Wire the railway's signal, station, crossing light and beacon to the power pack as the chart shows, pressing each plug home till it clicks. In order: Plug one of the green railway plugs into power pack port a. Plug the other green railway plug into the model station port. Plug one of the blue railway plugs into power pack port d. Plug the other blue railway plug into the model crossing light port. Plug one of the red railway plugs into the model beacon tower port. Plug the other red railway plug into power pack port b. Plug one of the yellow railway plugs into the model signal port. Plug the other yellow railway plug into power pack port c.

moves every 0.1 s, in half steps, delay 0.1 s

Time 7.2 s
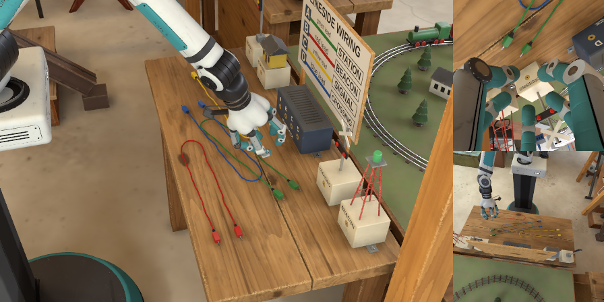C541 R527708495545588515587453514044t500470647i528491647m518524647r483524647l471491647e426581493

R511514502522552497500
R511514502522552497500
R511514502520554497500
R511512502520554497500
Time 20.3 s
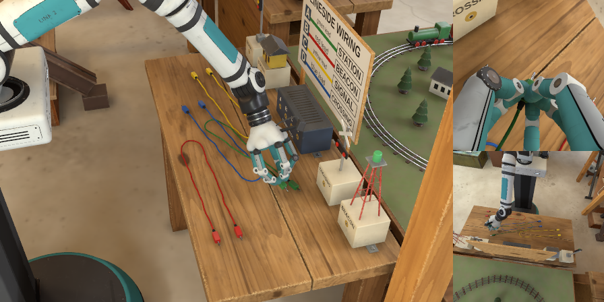C541 R536735491533579448407519470008t500489640i504498637m506508640r496513641l489490642e449609512

hold
Rl526518475
R494496508500494498500
R489490525495484497500
R484486553491474496500
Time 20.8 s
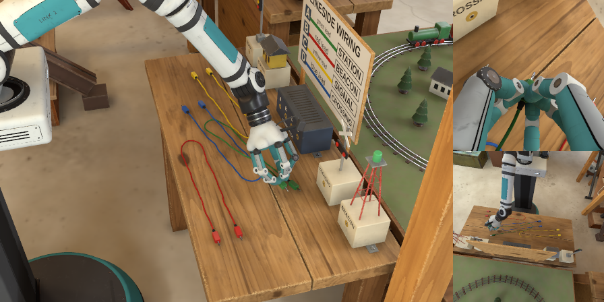C541 R536735492535578448408520467008t500489640i504498637m506508640r496514641l489490642e448608514

R478490583489464496500
R473494603489458496500
R470498610489456496500r510473477
R470500612491454496500
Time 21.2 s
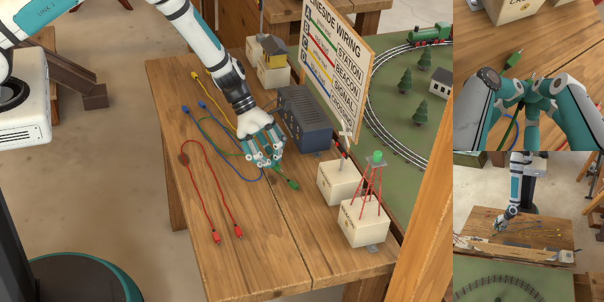C541 R531733512551573454421518441008t500489640i504498637m506508640r496514641l489491642e443603524

R473504613495454497500
R475504613497454497500
R476506610499452494500
R479508612501450494500
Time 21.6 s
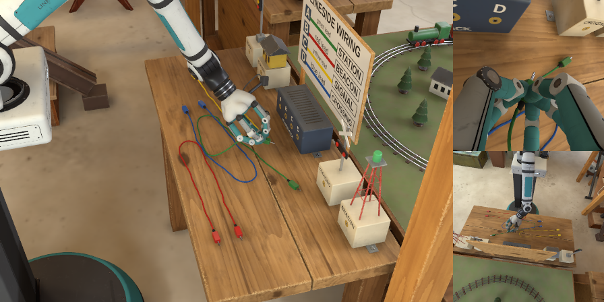C541 R526734538567569472447517417008t500489640i504498637m506508640r496513641l489490642e438602533

R481510611503450495500l525519475
R488510606505450497500
R495512595507450496500
R505512575507456496500
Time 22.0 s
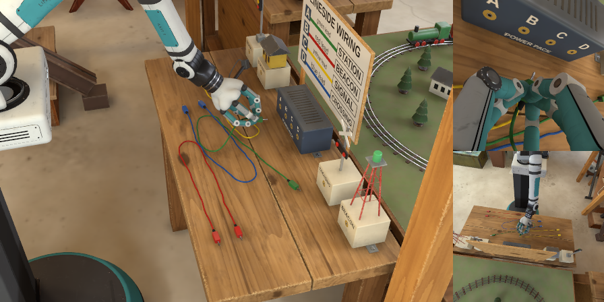C541 R523736563575567500483520403008t500489640i504498637m506508640r496514641l488491642e436604539

R515510546506466499500
R520506522506478499500
R520502508504488499500
R513500503502494500500
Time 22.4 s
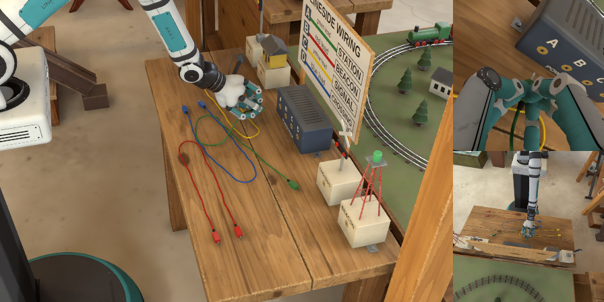C541 R526739573573565519504523403008t500489640i504498637m506508640r496514641l488491642e439608538

R506496501
Rr509472477
hold
hold
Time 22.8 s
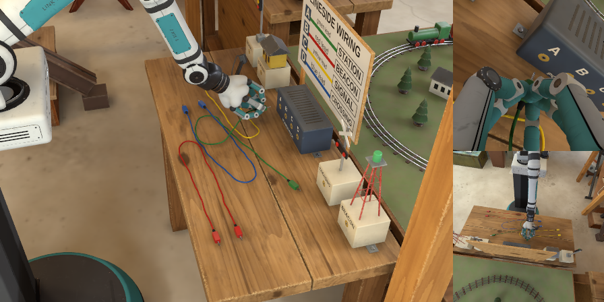C541 R527739574573565520506523403008t500489640i504498637m506508640r496513642l488490642e439608537

hold
R499498496r509472478
R501498496
Rl525520475
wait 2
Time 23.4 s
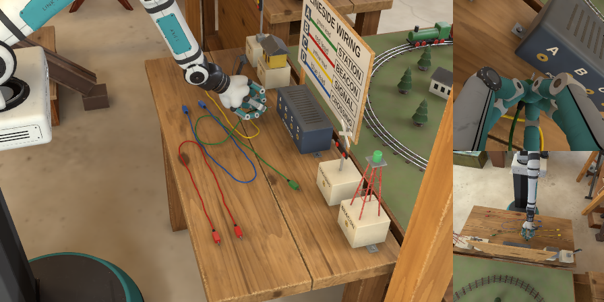C541 R528739574573565520506524403008t500489640i504498637m506508640r496513642l488491642e440608537

R510496500501502498500
R521496503501506496500
R521498503r508472478
R515498503
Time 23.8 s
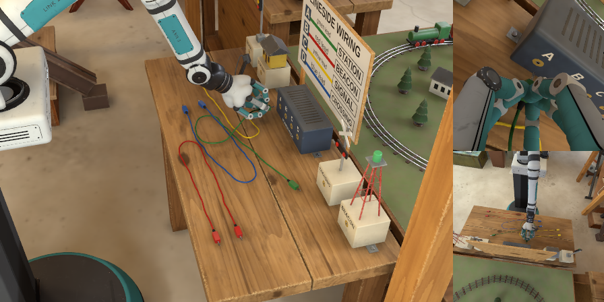C541 R531739574575564519504524403008t500489640i504498637m506508640r496513642l488491642e440610538

R513496501
R510496500
R508498500
R506498501501500498500
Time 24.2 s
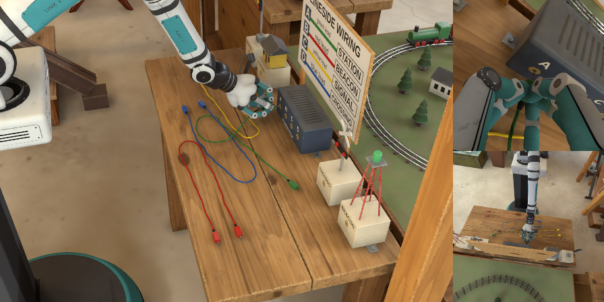C541 R534739575575564519504524403008t500489640i504498637m506508640r496513642l488491642e441611538

R503498497505500487500
R499498496506500474500
R500498498509500467500
R500498498509500467500
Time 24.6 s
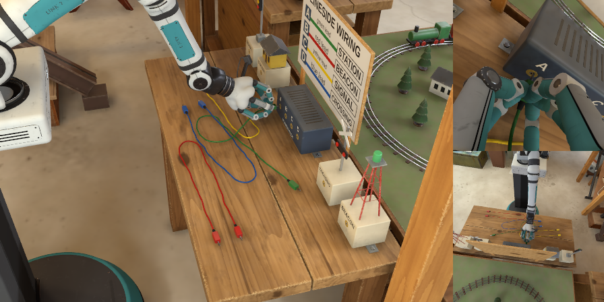C541 R534739575584550521508527404008t500489640i503499637m506508640r496514642l488491642e442615539

R500498500506500480500
R502496500
R504494501501500498500i483506485
R508496500
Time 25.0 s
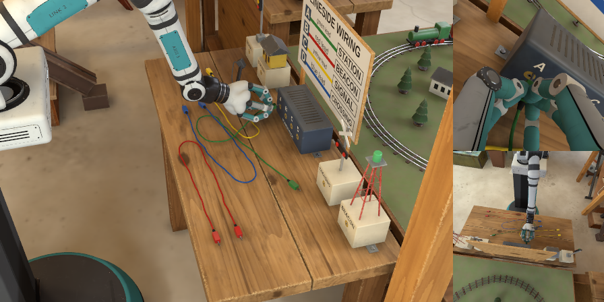C541 R534739575588543522510529405008t500489640i503499636m506508640r496514642l488490642e443618540

R513496501r508471478
R517496504r513474477l526516476
R522494505
R526494506m486479480
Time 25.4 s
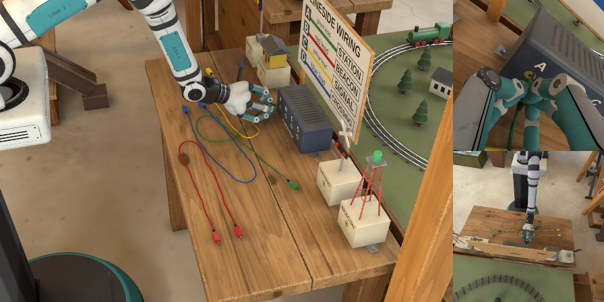C541 R534739575588543522510528405007t500489640i503499636m505509640r496514642l489490642e444619540

R528492508
R526492506
R524488507
R522488507
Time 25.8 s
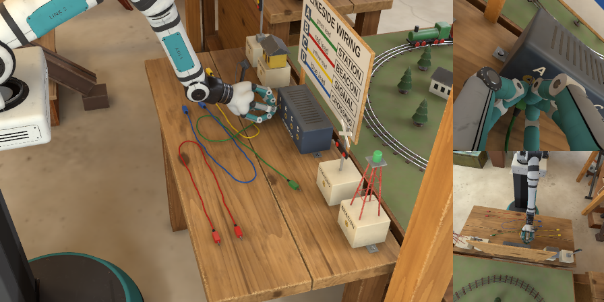C541 R537739575588543522510528405007t500489639i503499636m505509640r496514641l489490642e444620540

R520488506
hold
hold
R504492499
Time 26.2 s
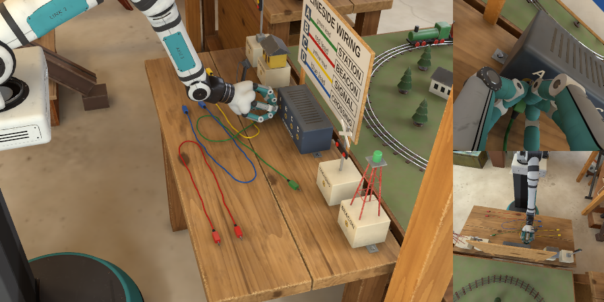C541 R537739576588543522510528405007t500489639i502499636m506509640r496514641l489490641e444620540

R493496496
R482500494
R473500492
R479494497495504503500
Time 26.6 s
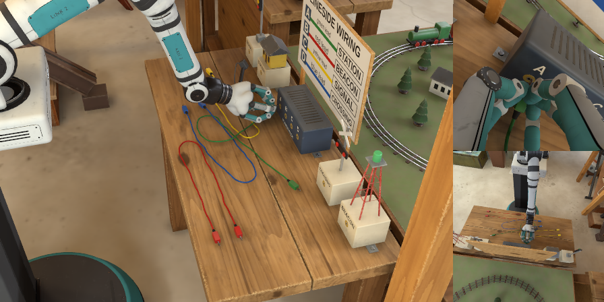C541 R534739575588542522510529405007t500489639i503499636m507508640r497513641l489490641e444619540

R488492501490510509500
R494490508485514514500
R493490512482514521500
R490492517487514526500
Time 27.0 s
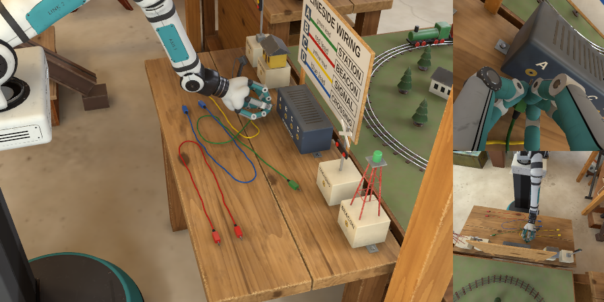C541 R532738576585553510500519402007t500489639i503499636m507508640r497513641l489490641e440615544

R488494517493514530500
R488496517499510531500
R490498517505508532500
R493502512508506527500
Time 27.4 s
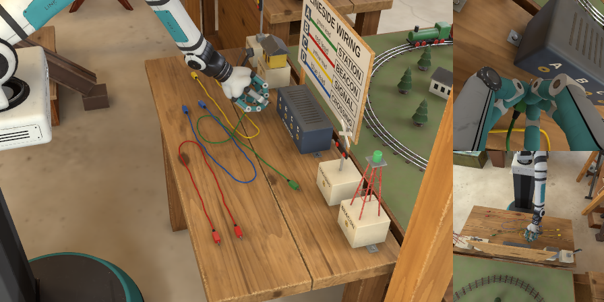C541 R530738580573568502489515402007t500489639i503499636m507508640r497513641l489490641e437612545

R494506508511504520500
R497508503509502514500
R498508500506500509500
R498514499
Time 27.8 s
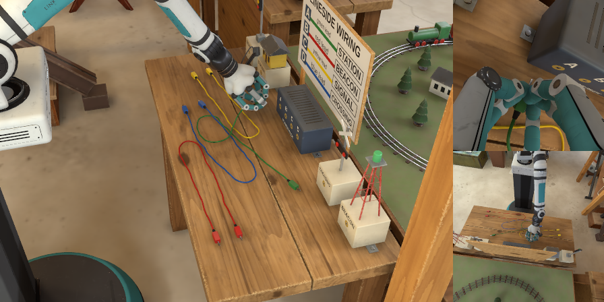C541 R529741582562578506484520403007t500489639i503499636m507508640r498513641l489490641e438611543

R497516497
R497512497
R500506498t500512492i486505489m486482482r510476481l523515480
Rt500507496i492503495m490487489r506482487l516513487
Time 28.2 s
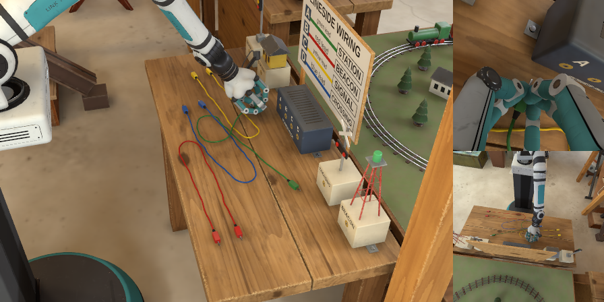C541 R529744582562578506484520403007t500489639i503499636m507508640r498513641l489490641e439613544

R497498497t500504498i496502497m492490492r504485490l513511490
R497494497t500501500i501500501m495495496r501489494l508509494
Rt500493504i511497507m502504502r496500501l498503501
R500492498t500485506i522493510m508513506r490509505l487499505
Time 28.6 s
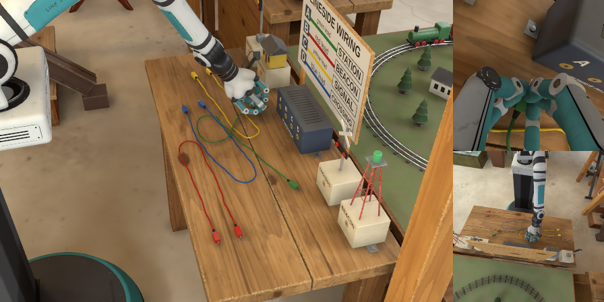C541 R529743582562578506484520403011t500487642i505498638m508509641r496515642l488490643e438613544

R498488499t500489505i518495509m506510505r491507505l489500504
R492478502t500491503i515496505m506510504r489509504l486500504
R487468507t500494500i510497501m505507501r491505501l490501501
R482460512t500495500r494503500l494500500
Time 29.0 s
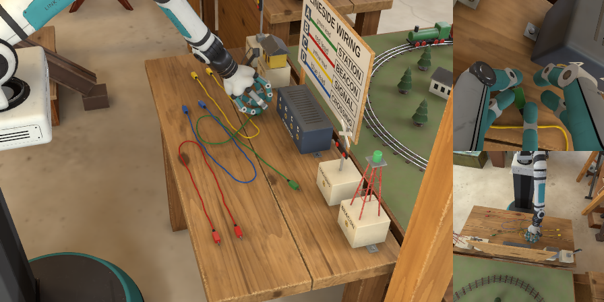C541 R528739583562578506484520403038t500473647i525492646m515521646r485524647l473491647e437610544

R480462513r498501500
R482472510
R487484507
hold
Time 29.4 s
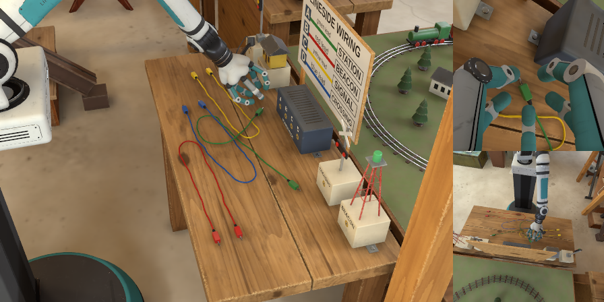C541 R524734586562578506484520403044t500470646i529491646m517524646r482525647l471491646e433605544

hold
hold
R499496496499486504500
R499494494496472507500
R498494492496464507500
